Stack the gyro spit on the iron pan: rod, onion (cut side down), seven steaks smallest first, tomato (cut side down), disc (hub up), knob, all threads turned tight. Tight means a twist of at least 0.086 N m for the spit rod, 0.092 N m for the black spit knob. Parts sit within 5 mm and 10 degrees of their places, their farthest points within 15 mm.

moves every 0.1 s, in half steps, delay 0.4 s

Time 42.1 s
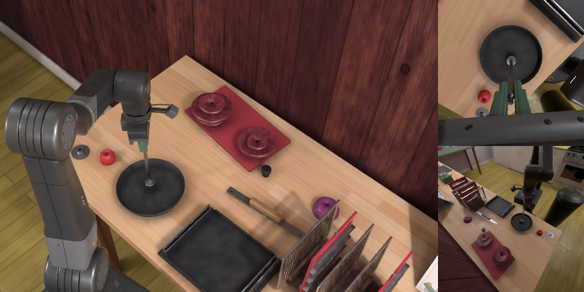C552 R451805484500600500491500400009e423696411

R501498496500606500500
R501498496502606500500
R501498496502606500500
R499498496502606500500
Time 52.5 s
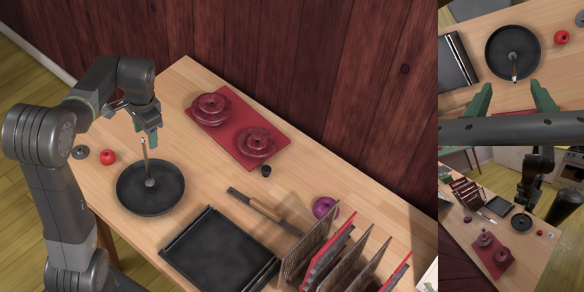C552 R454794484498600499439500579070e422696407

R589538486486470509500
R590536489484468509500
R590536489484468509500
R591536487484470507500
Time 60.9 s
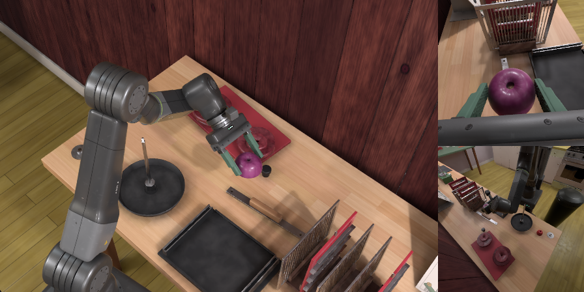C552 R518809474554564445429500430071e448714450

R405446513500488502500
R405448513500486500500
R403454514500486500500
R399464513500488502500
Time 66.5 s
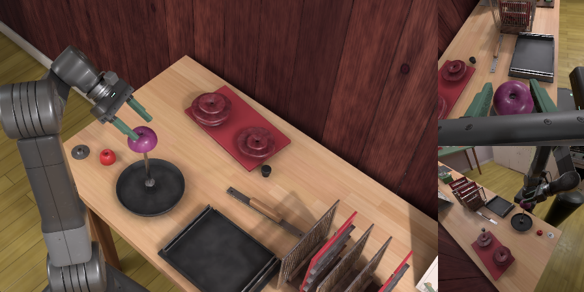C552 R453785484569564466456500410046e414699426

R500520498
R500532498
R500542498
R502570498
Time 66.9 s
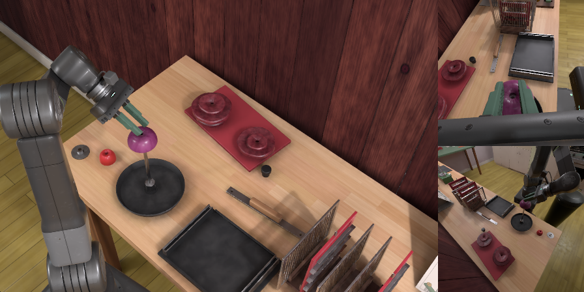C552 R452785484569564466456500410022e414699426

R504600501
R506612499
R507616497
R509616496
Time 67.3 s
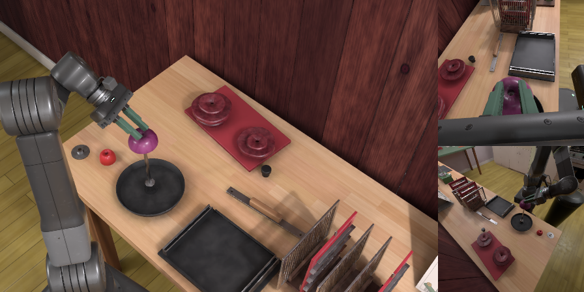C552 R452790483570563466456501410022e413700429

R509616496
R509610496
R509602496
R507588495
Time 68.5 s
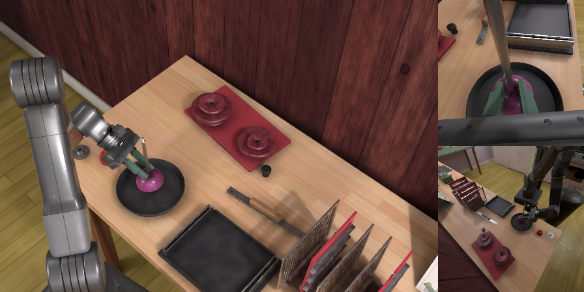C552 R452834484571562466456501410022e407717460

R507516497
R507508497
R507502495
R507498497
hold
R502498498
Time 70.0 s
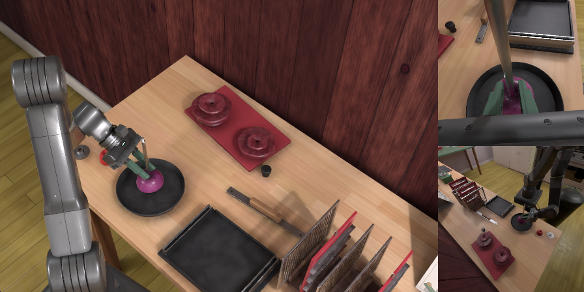C552 R452833484569564466456500410022e408716459

R547506594500506500528
R566508584500506500500
R580508564502504500500
R594508547502504500500
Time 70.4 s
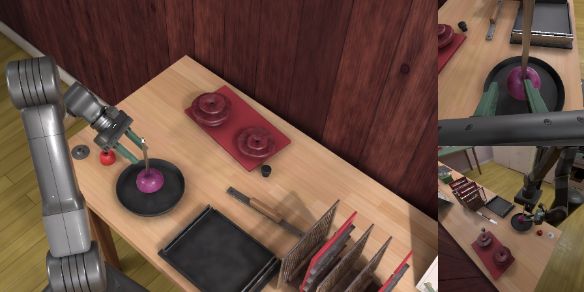C552 R446826496569564465455500411050e406717460

R604508530500504500500
R606508519500504498500
R609508509502504498500
R610508503502504498500
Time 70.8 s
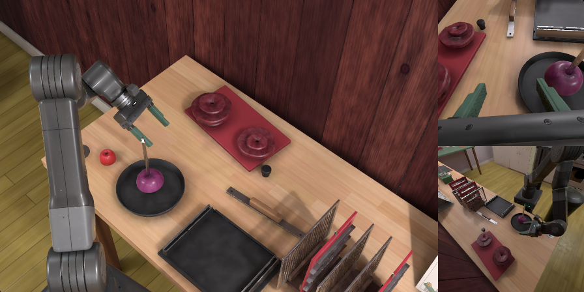C552 R460828515567564462451500413078e414727472

R610508501500504500500
R608508501500504500500
R606506500500504498500
R602506499500504498500
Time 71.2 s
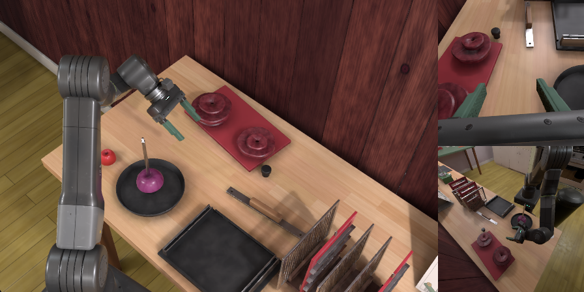C552 R483830521565564460447500415078e427733477

R588506500
R572504499502502500500
R551502499
R535502499
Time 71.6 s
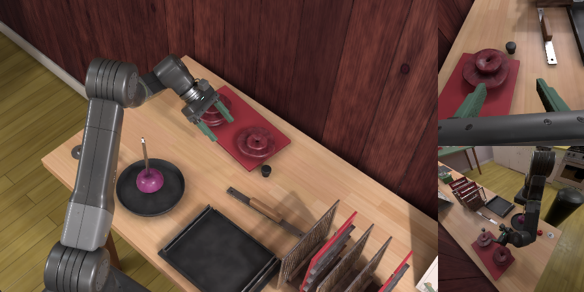C552 R507832521564564457444500417078e441739480

R516500499500500498500
hold
R500498498
hold
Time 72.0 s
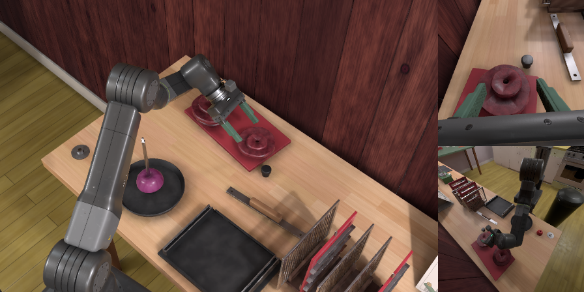C552 R523833522562565456442500418078e451744481

hold
R501502496500496500500
R503508495500490500500
R507512495500482500500
R511518494500474500500
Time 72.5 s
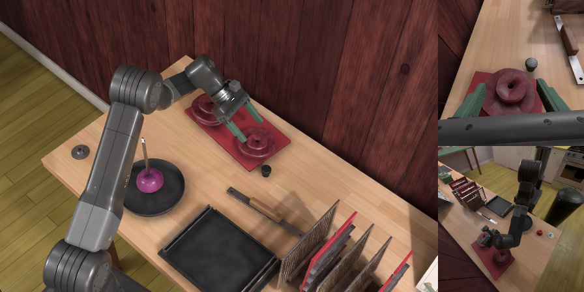C552 R526833522563564456442500418078e453745481

R514524493500474500500
R514532491500480500500
R514532491500490500500
R514524493
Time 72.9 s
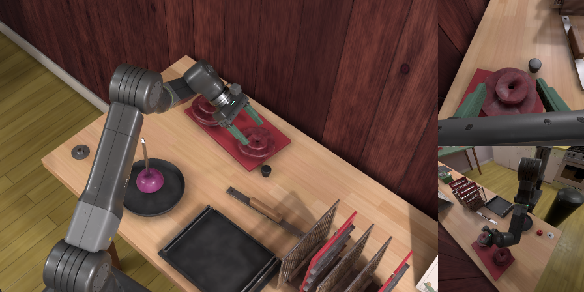C552 R527836521567564462451500413078e453744480

R507512495
hold
hold
R500498498500500500460
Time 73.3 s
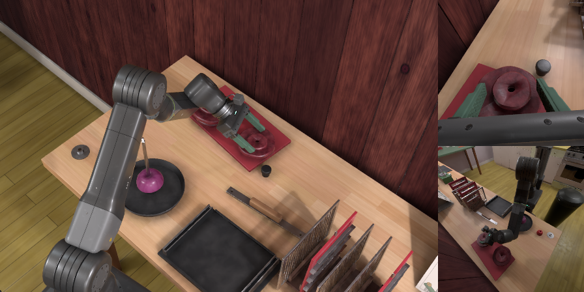C552 R530842520571564471462500408078e455743479

R500498498500500500460
R500500498500500500460
hold
R498498498502500500460
R498498498502500500490
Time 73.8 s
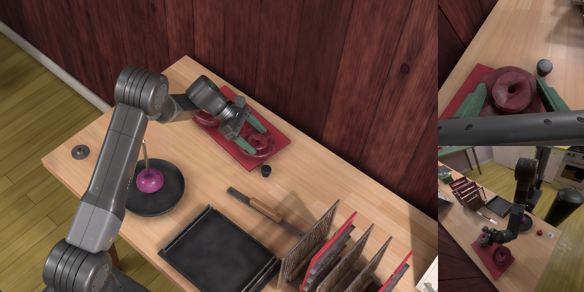C552 R531843520571564471462500408078e456744479

R498498498500500500490
R500498498500500500490
hold
hold
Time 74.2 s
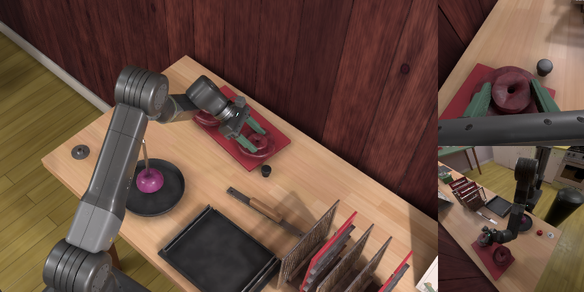C552 R531843519571564471462500408060e456744479

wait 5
R498498500
R496498499
hold
hold
R500480498
R499460496
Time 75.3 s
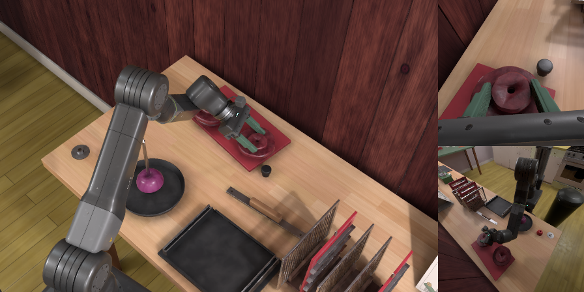C552 R531843520571564471462500408060e456744479

R490446492
R478442489
R461438481
R444438474498502500500
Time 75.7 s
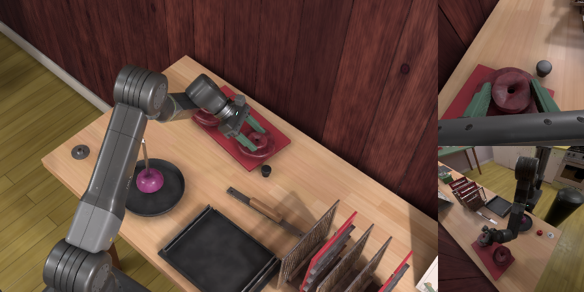C552 R531841520571564471462500408060e455743478

R431438469
R426436464500504500500
R424436463
R424436463
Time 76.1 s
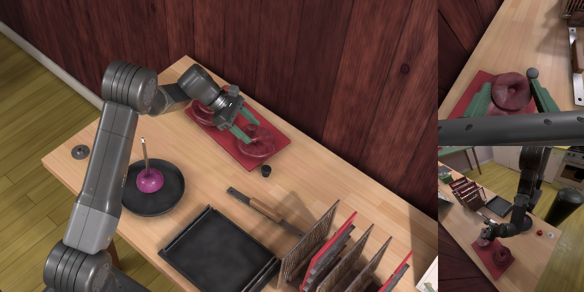C552 R524828516571564471462500408060e451734473

R424434463500502500500
R424434463500504500500
R424436463
R424436463
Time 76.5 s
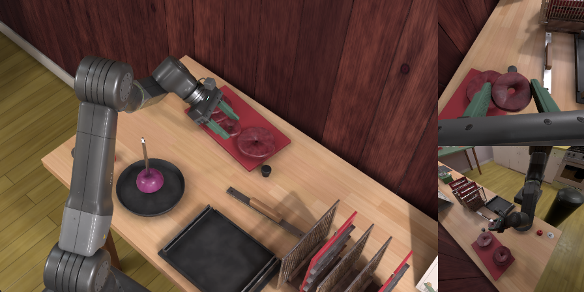C552 R508814509571564470461500408060e440721463

R422436463500504502500
R422436463
R419444460498504500500
R415456459
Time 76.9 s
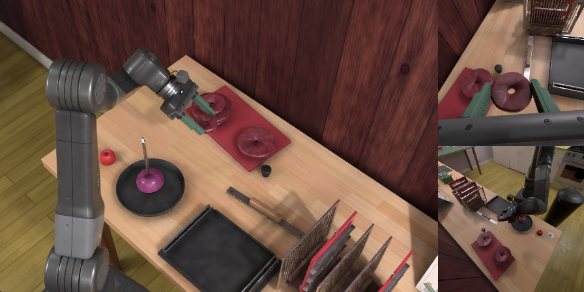C552 R491800502570564469459501409060e429710451

R413478459500504500500
R415496459
R427508466
R444514474
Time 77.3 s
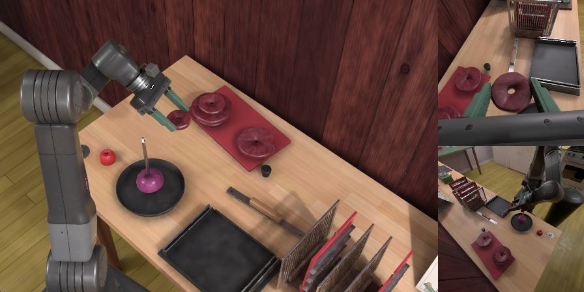C552 R473787493570564467458500409060e421703437

R465516482
R480516490500502502500
hold
R498502498
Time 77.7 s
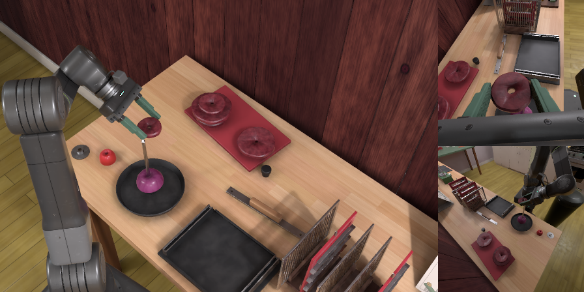C552 R456787486569564467457501410060e415700429

hold
hold
hold
hold
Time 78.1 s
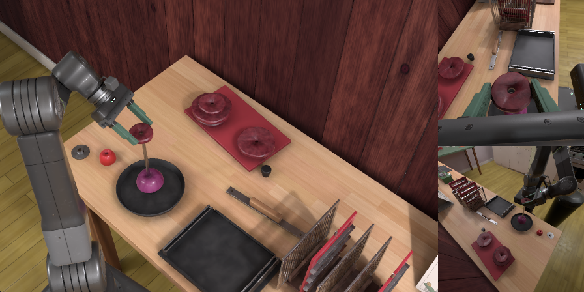C552 R452790484568564466456500410060e414700428

hold
R502500500
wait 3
R501510496
R503522495
R503526495
R501528496
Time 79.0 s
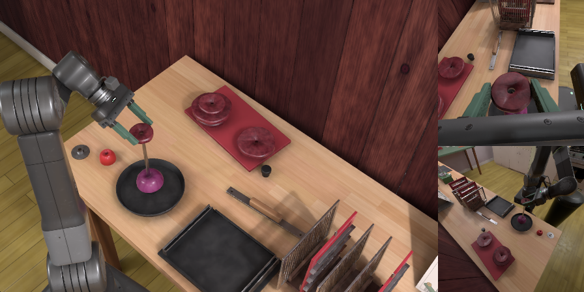C552 R452790484569564466456500410060e414700429

R500530498
R500532500
R500552498
R500574498
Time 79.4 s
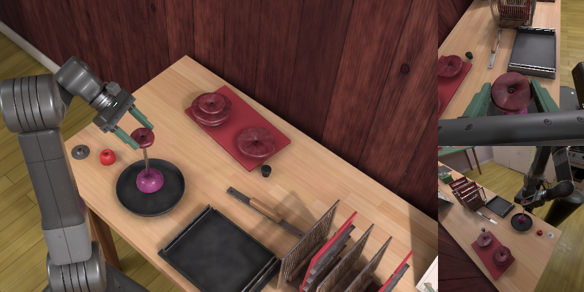C552 R452794483569564466456500410060e413701431

R500584498
R500588498
R500590498
R500588498
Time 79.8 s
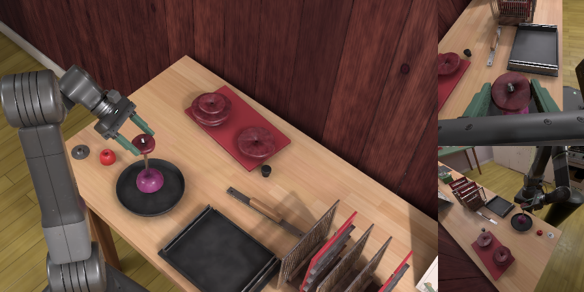C552 R452802484570563466456501410060e412703435

R500582498
R500576498
R500564498
R500550498
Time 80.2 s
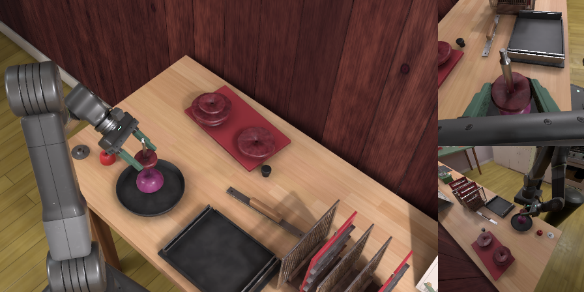C552 R452819484570563466456500410060e410709447

R500538498
R500532498
hold
hold
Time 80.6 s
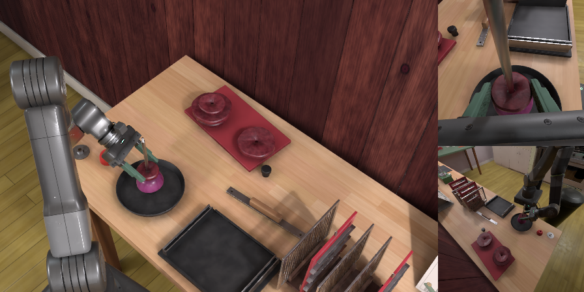C552 R452832484570563466456500410060e408715458

R500522498
hold
hold
R500526498
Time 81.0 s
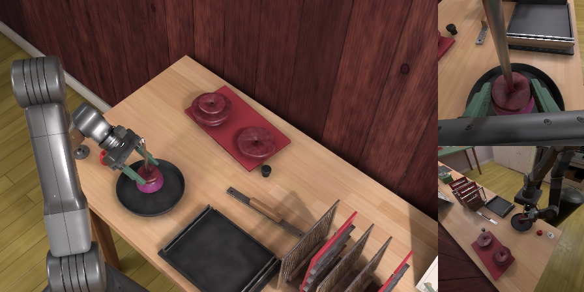C552 R452834484571562466456501410060e407718461

R500528498
R500530498
hold
hold
R500516498
R500504498502500509516
R500502498
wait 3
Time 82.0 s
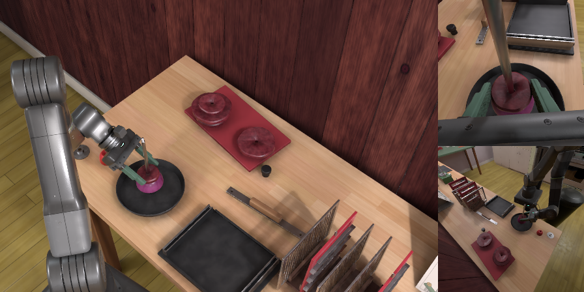C552 R452834484571562466456501410060e407718461

hold
R498498500
R487490505
R470482514
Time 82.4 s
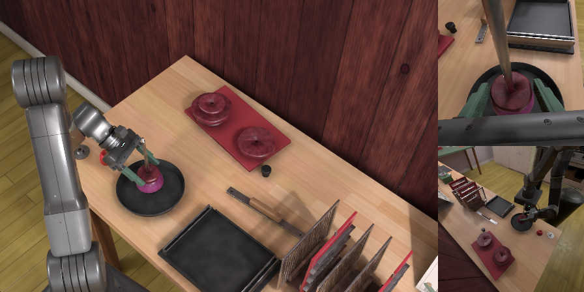C552 R452834484570563466456500410076e408717460

R456472532
R454466552500496500523
R491476570500492500500
R538490582500488500500
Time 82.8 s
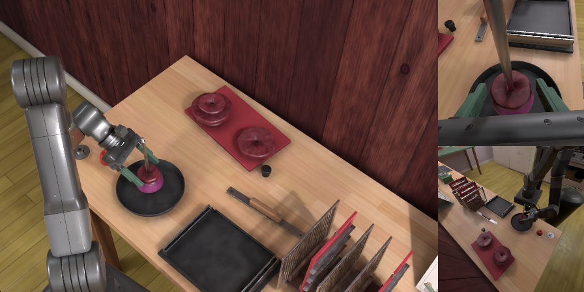C552 R451834484569564466456500410076e407717459

R564500583500486500500
R568504582500484500500
R568504582500484498500
R570504582502484498500
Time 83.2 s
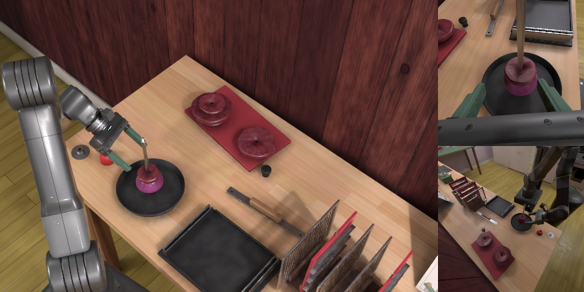C552 R444828496570564469459500409091e404717459

R571504580502482500500
R571502580500482500500
R568502582500484498500
R566504582502484498500
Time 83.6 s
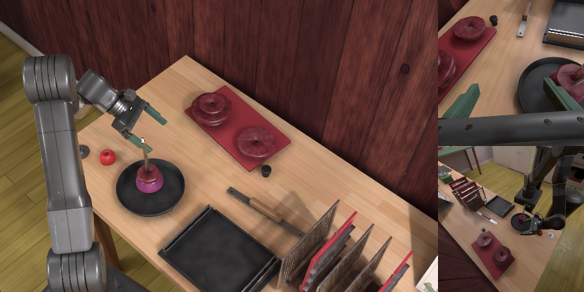C552 R458828514573564476469500405099e412723468

R565504577502484500500
R562502573500486500500
R553502560500488500500
R541502548502490500500
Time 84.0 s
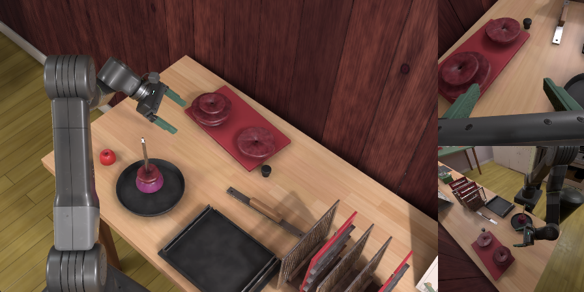C552 R473829533575564485480499402099e420730475

R528500533502492498500
R518500520502494498500
R509498508
R504498501
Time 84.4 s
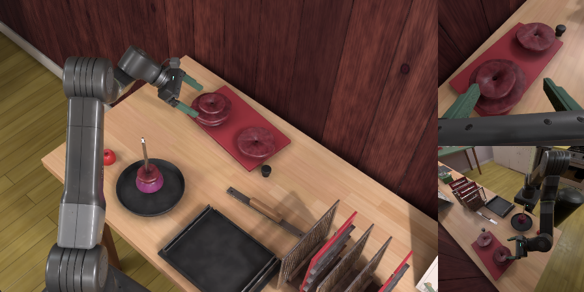C552 R487830549576564492490499400099e427738482

hold
hold
hold
hold
